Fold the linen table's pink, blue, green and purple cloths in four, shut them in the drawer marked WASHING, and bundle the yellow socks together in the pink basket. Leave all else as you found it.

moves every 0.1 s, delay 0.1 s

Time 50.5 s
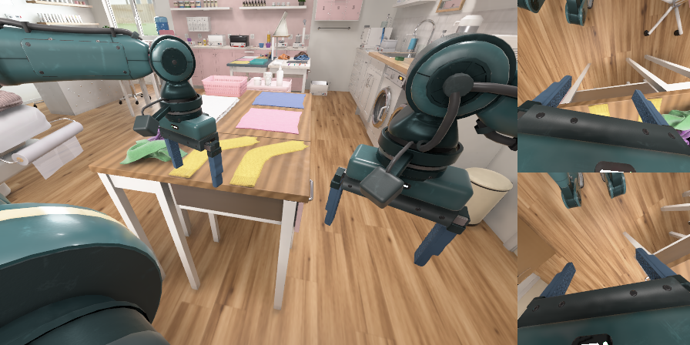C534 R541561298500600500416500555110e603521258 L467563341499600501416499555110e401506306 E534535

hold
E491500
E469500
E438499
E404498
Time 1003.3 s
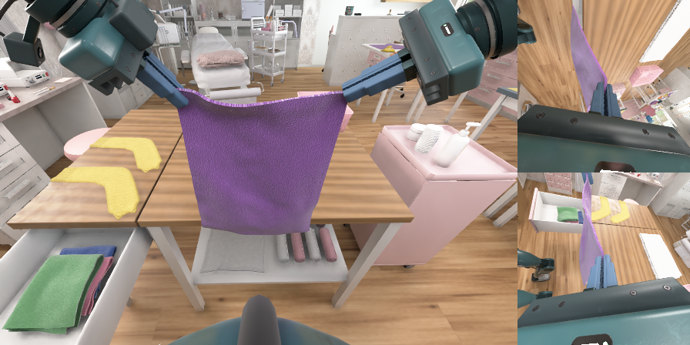C539 R532527328423557528499455590003e627531272 L471530329540582541499456590003e388493263 E500540

R501523496497500500500 L499522496498500500500
R501523497 L499522497498500500500
R500523498498500499500 L500521498498500500500
R500518499 L500518499498500500500
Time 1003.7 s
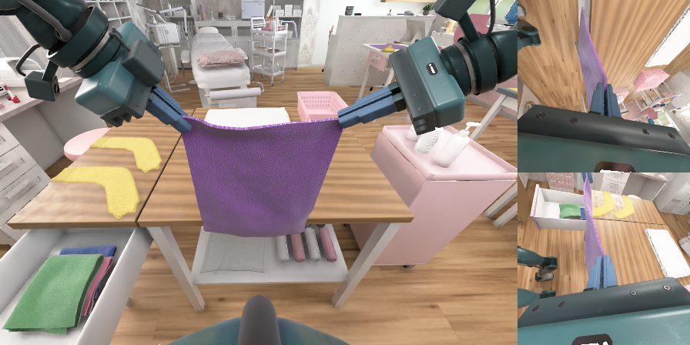C539 R532537327423559526499459591003e629535269 L471540327540583539499458591003e386496264 E500540

R500513500499500500500 L500512500
hold
hold
L499500500
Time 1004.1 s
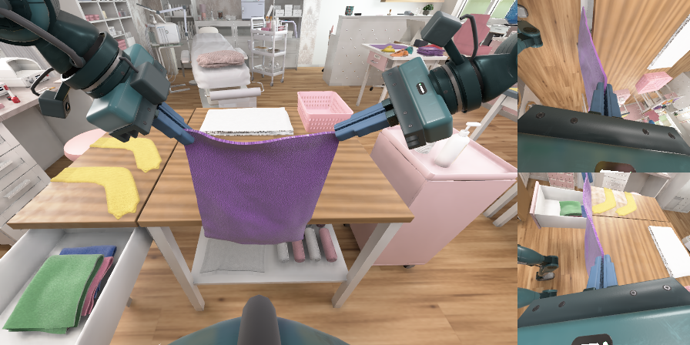C539 R532540327423559525499459591003e629536269 L471543327540583538499459591003e386497265 E500540

R500500500
L500500500
hold
hold
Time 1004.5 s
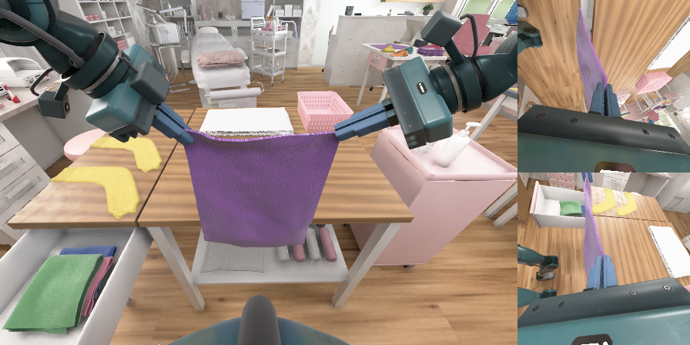C539 R532540327423559525499459591003e629536269 L471543327540583538499459591003e386497265 E500540

hold
hold
hold
hold
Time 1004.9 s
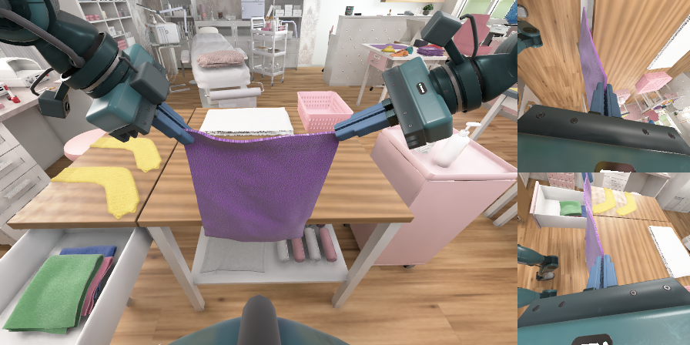C539 R532540327423559525499459591003e629536269 L471543327540583538499459591003e386497265 E500540

hold
hold
hold
hold
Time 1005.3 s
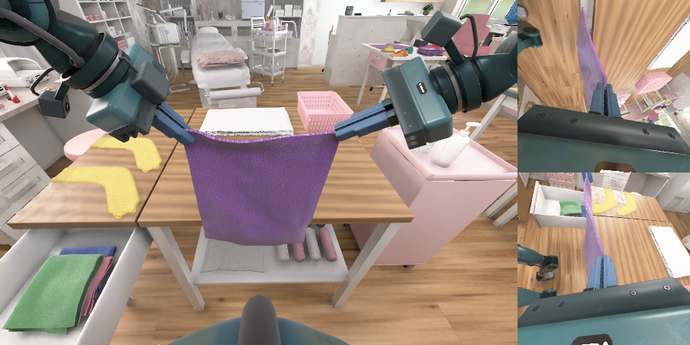C539 R532540327423559525499459591003e629536269 L471543327540583538499459591003e386497265 E500540

hold
hold
hold
hold
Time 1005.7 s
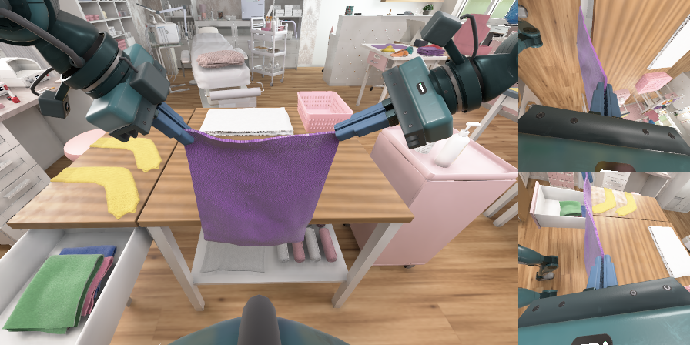C539 R532540327423559525499459591003e629536269 L471543327540583538499459591003e386497265 E500540

hold
hold
hold
hold
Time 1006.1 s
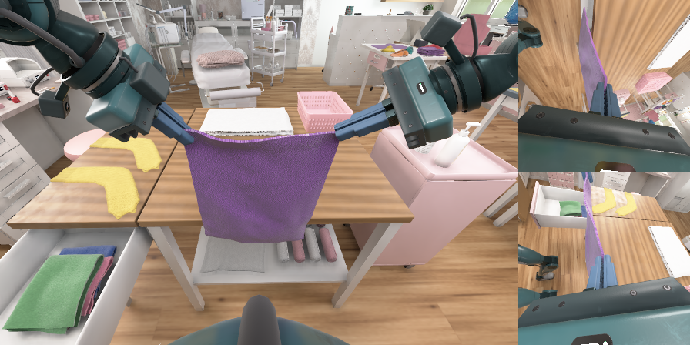C539 R532540327423559525499459591003e629536269 L471543327540583538499459591003e386497265 E500540

R501501505501500500500 L500501506
R501503512 L500503512501500500500
R501505518502500500500 L500505518503500500500
R500507522503500500500e496500508 L499506522504499500500
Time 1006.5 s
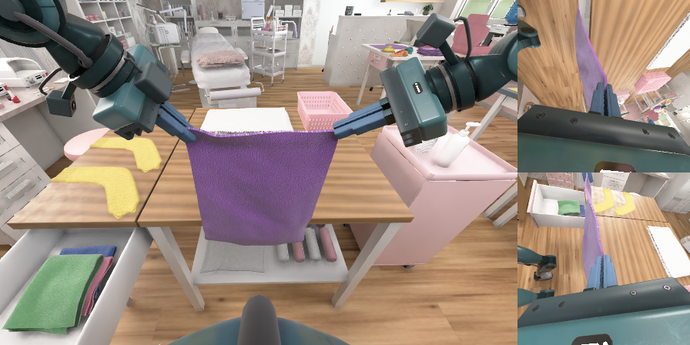C539 R532541331423558526499458591003e628536271 L471544332540582540499457590003e387497267 E500540

R501507524504500500500 L499506524504499500500
R501506524504500500500 L500506525503500500500e507499510
R501507524504500500500 L500507525503500500500
R501508524504500500500 L500508524504500500500
